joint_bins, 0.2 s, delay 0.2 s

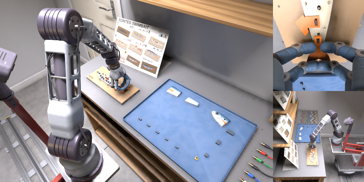R joints -30 24 117 -16 46 41, 724 179 44, 0 -22 -97, 100 0 0, 5, tips 18 -11 130, 18 11 130, -18 6 129, -18 -6 130. Torso joints 303. Base. Camera 290 -466 806, 44 54 -72, 70 -71 -9

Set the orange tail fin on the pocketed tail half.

128 129 128 128 127 129 0 128 128 128 128 128 128 128 128 128 128 128 128 128 128 128 128
